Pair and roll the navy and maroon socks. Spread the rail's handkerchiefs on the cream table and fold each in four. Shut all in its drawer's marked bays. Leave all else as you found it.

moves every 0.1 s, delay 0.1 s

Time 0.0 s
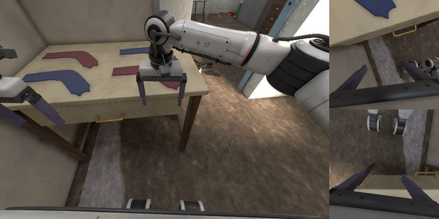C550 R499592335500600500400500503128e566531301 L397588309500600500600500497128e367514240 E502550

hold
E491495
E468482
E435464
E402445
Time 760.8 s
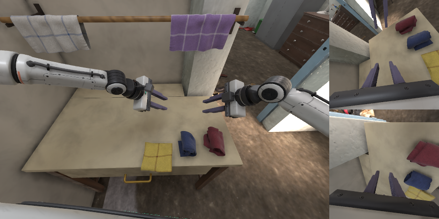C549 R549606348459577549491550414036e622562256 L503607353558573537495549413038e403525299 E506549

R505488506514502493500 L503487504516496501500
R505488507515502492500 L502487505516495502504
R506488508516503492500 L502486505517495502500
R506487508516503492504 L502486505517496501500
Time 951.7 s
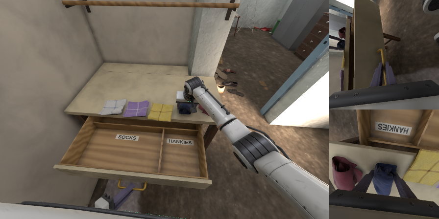C549 R534641376503593537400500510066e561579282 L463674278549555568495579439010e381582219 E506549

hold
hold
R500500499500500500490
hold
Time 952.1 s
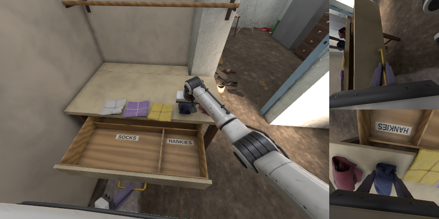C549 R534641377503593537400500510061e561579282 L463674278549555568495579439010e381582219 E506549

hold
hold
R500499499500500500490
hold
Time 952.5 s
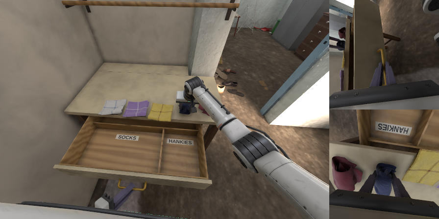C549 R534641376503593537400500510042e561579282 L463674278549555568495579439010e381582219 E506549

R500499500500500500497
R500500500
hold
hold
hold
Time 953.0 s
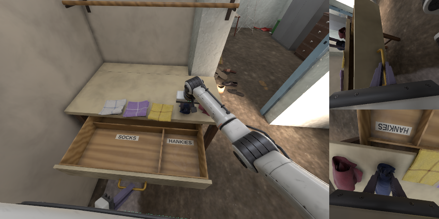C549 R534641377503593537400500510039e561579282 L463674278549555568495579439010e381582219 E506549

hold
hold
R500499499500500500494
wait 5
R500500499500500500494
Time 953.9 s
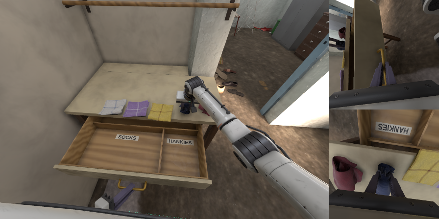C549 R534641377503593537400500510034e561579282 L463674278549555568495579439010e381582219 E506549

hold
hold
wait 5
R499497500
R499493500
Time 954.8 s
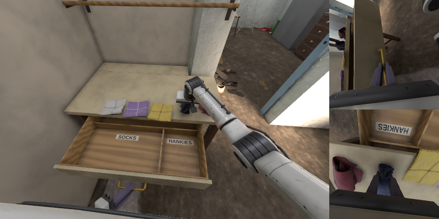C549 R534641376503593537400500510028e561579282 L463674278549555568495579439010e381582219 E506549

R499489499501501499500
R500486498
R499484497
R498482496
